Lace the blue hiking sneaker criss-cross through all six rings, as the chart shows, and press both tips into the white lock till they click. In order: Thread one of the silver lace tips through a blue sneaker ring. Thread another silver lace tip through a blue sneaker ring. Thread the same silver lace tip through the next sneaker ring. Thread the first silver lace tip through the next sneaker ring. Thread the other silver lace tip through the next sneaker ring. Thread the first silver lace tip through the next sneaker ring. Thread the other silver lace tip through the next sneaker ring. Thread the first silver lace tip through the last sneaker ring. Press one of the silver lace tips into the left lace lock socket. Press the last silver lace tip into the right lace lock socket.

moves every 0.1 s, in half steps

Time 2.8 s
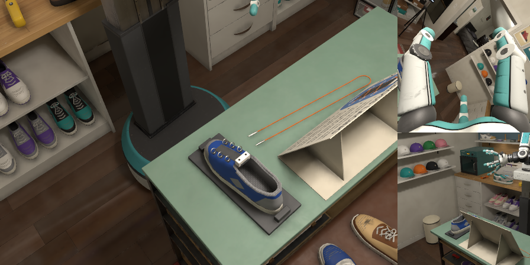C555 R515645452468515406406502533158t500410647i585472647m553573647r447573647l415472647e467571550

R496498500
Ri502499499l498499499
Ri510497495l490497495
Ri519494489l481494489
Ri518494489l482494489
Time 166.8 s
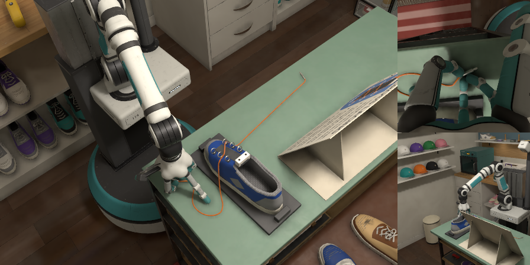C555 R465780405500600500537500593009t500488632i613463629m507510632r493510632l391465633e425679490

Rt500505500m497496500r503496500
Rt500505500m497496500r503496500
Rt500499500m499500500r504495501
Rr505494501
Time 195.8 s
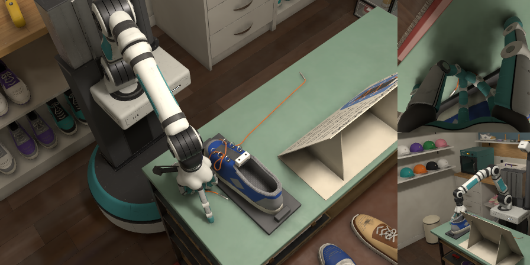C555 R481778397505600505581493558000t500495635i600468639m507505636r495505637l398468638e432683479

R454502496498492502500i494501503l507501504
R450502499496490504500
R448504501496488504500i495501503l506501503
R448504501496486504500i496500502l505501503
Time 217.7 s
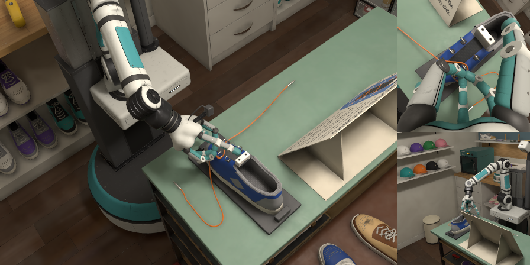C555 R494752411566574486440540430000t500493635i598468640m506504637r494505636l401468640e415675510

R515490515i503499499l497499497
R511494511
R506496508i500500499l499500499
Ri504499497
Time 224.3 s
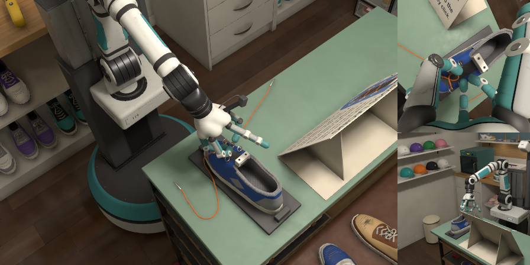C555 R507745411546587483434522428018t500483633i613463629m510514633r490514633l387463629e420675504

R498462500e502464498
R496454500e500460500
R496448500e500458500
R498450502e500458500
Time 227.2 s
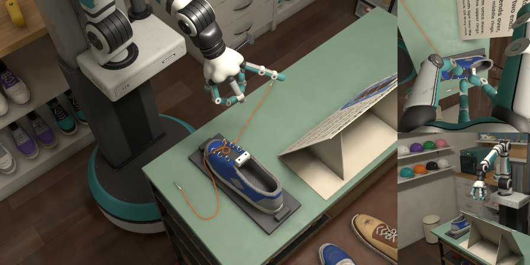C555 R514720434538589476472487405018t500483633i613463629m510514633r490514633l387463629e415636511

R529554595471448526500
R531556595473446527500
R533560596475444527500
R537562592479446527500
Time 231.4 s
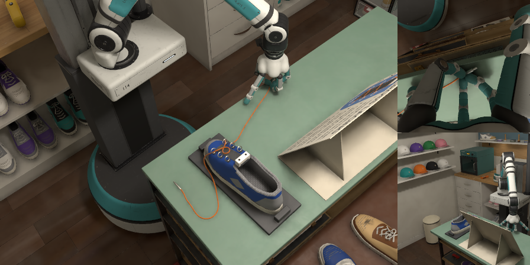C555 R543779493499600499585500448002t500492633i610464632m507508634r494507634l391464632e465652505

Ri494502505l506502505
Ri494502505l506502505
Ri494502505l506502505
hold
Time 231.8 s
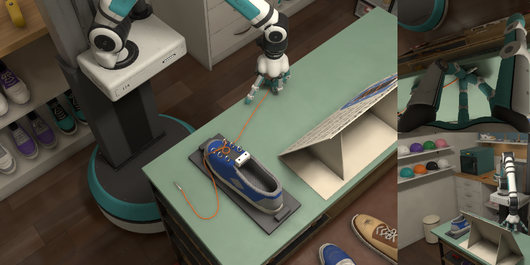C555 R543779493499600499585500448002t500492633i603467638m507508634r494507634l395466636e465652505

R498494498i498501501l503501502
R498486498i501500499
R498474496
R498466494i498501501
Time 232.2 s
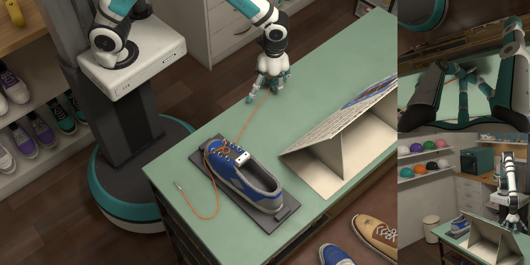C555 R543776493499600499585500448002t500492634i601467639m507508634r494507634l401468641e463651505

R498470496
R498480498i496501503
R498488498i496501502
hold
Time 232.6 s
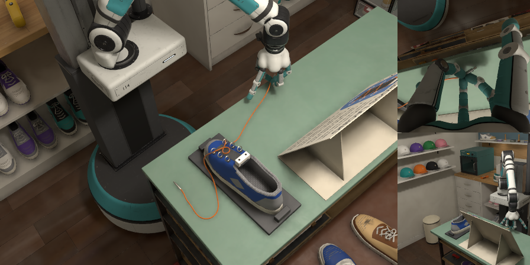C555 R543772492500600499585500448002t500492634i598469641m507508634r494507634l402468641e461649505

Ri499500500
Ri498501501
R498496500
R502486502500500494500
R506470504497502488500
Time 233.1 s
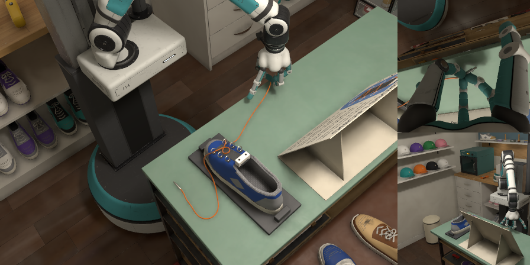C555 R543771492501600499585499448002t500492634i594470643m507508634r494507634l402468641e460649505

R510446505495504480500
R518428507495504472500
R520422507494504470500
R520424507495504472500
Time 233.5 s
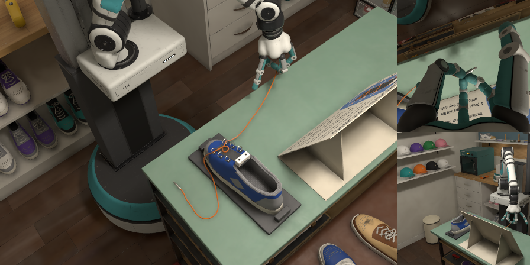C555 R548757493519598495582481446002t500492634i594470643m507508634r494507634l402468641e449643507

R520426509495502476500
R520430509495500478500
R520434507497500482500
R518436507499500484500
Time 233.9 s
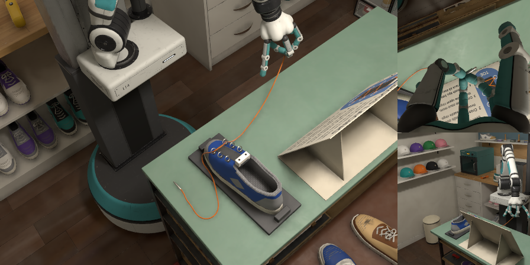C555 R553742495535593492577466446002t500492634i594470643m507508634r494507634l402468641e439639509

R518436507499498486500
R518438507497498486500
R518438507497498486500
R518436507499498486500
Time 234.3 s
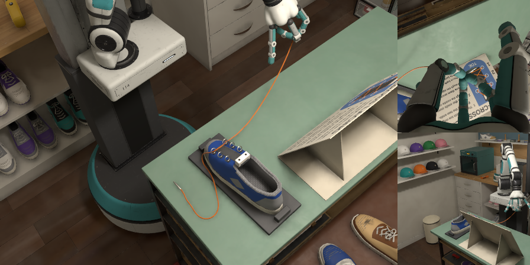C555 R558730496544589491574458447002t500492634i594470643m507508634r494507634l402468641e434638510

R518438507499498486500
R516442507497500486500
R516442507497500486500
R516444507499498488500
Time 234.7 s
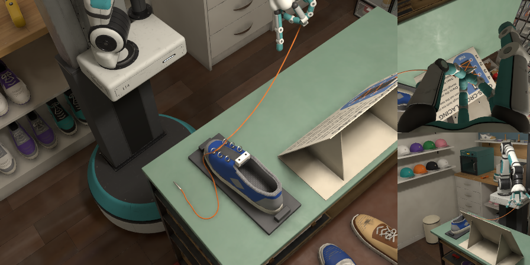C555 R562716498553584490570450448002t500492634i594470643m507508634r494507634l402468641e430637511

R512456505499498490500
R506472504500500492500
R502486502500500496500
hold
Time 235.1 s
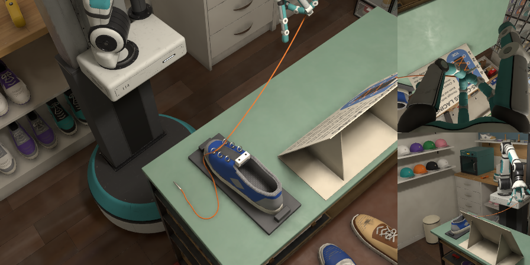C555 R565708499558581490567445449002t500492634i594470643m507508634r494507634l402468641e429637511

R498498498
hold
hold
hold
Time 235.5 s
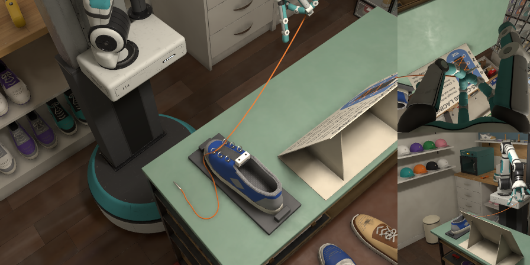C555 R565708499558581490567445449002t500492634i594470643m507508634r494507634l402468641e429637511

hold
hold
hold
hold
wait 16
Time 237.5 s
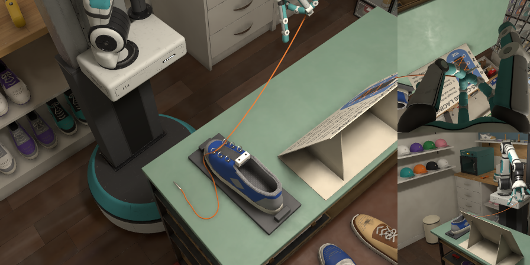C555 R565708499558581490567445449002t500492634i594470643m507508634r494507634l402468641e429637511

R489486487496502500500
R479470473494502498500
R462448454492504496500
R449432437488508497500
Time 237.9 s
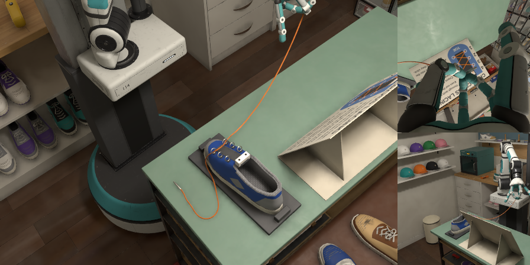C555 R561702493559579486565443450002t500492634i594470643m507508634r494507634l402468641e424636511

R446426429486508499500
R448428431486508499500
R446426429484508497500
R444422425484510497500
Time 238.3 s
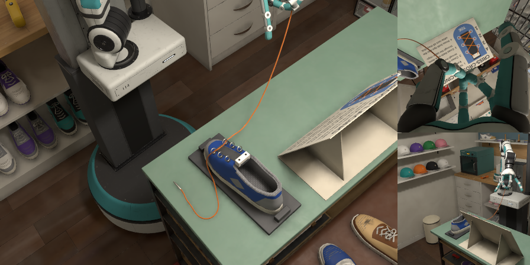C555 R550686477560576474561436453002t500492634i594470643m507508634r494507634l402468641e412636512

R442420423484510497500
R442422421484510499500
R444430417486510499500
R447442411486510499500
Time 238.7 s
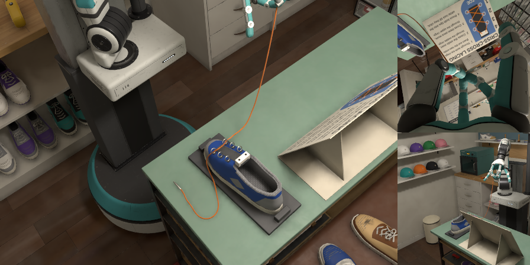C555 R539670462559572463557430457002t500492634i594470643m507508634r494507634l402468641e404636515

R451456404488510499500
R455470402490512499500
R455476396490512499500
R452476390490512499500
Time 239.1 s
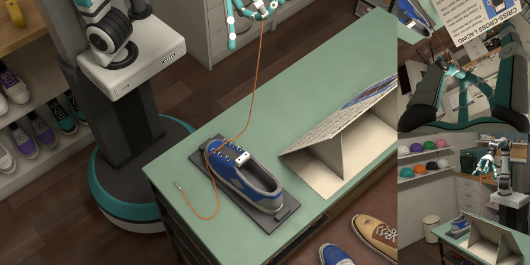C555 R527661437556567451552426458002t500492634i594470643m507508634r494507634l402468641e405636517

R452476388490512499500
R456480390490512499500
R468492391492510498500
R484506393494508498500
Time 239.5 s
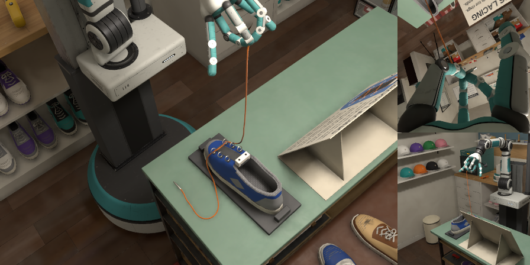C555 R518657413553563443549423459002t500492634i594470643m507508634r494507634l402468641e411636515

R501520398
R513530403498502500500
R517536407
R515540411498500500500
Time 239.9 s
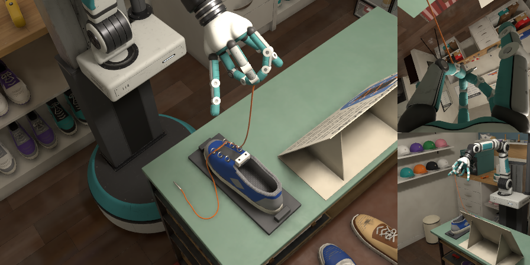C555 R521663391551563441548422459002t500492634i594470643m507508634r494507634l402468641e421636504

R511544433496498502500
R504552460496496506500
R497554480496492508500
R487556487495488512500
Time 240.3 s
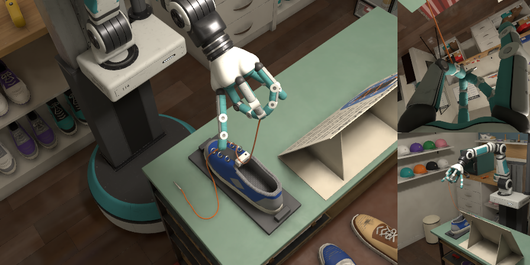C555 R522675380551564442553424463002t500492634i594470643m507508634r494507634l402468641e427638496

R473550481489484519500
R458540472483478523500
R446536465481472525500
R442532459481470527500
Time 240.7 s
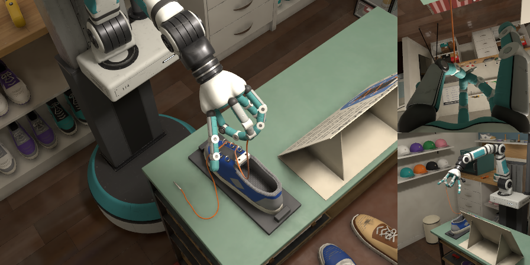C555 R514685374550566443570431481002t500492634i594470643m507508634r494507634l402468641e426638494

R452524466483476523500
R469514480489484515500
R484504493494494508500
R494500498
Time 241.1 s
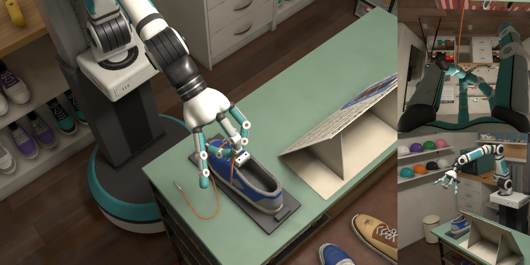C555 R507689369549567444579439497002t500492634i594470643m507508634r494507634l402468641e426639492

R498498502500500500500
hold
hold
hold
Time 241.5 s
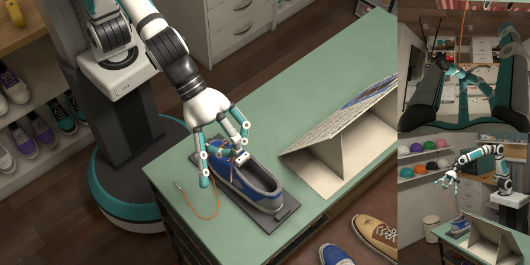C555 R507689369549567444579439497002t500492634i594470643m507508634r494507634l402468641e426639492

R498498500
hold
hold
hold
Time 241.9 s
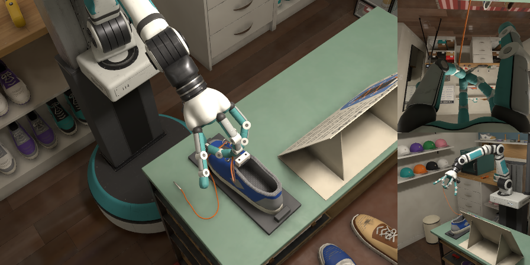C555 R507689369549567444579439497002t500492634i594470643m507508634r494507634l402468641e426639492

hold
hold
hold
hold
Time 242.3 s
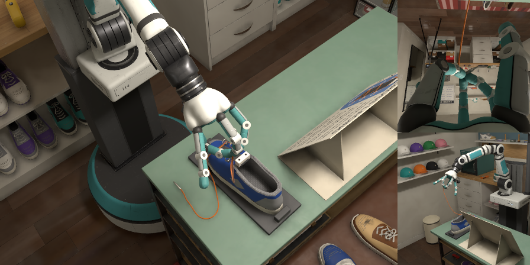C555 R507689369549567444579439497002t500492634i594470643m507508634r494507634l402468641e426639492

hold
hold
hold
hold
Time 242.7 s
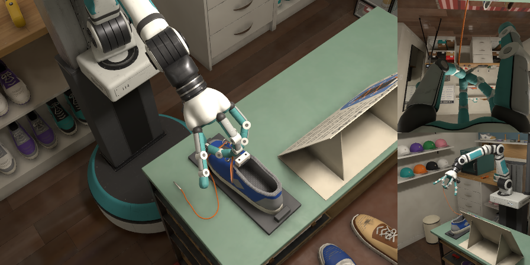C555 R507689369549567444579439497002t500492634i594470643m507508634r494507634l402468641e426639492

hold
hold
hold
hold
